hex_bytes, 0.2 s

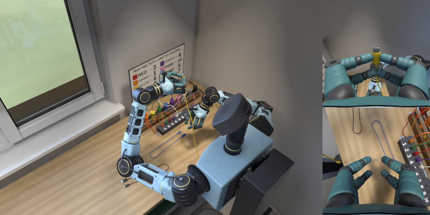R 147 1128 1001, -47 86 -18, -35 0 94, 21, tips 19 -18 131, 19 19 131, -19 19 131, -19 -18 131. L 96 765 958, 87 0 50, 50 0 -87, 10, tips 19 13 109, 19 -13 108, -19 -6 110, -19 6 110. Base. Camera 1294, -1 70 71, 100 2 0

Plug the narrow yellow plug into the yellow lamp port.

800800800800800800D048008008008008008008008008008008008007728046C5800800800FFF800800800800800800800800800800800800800800800
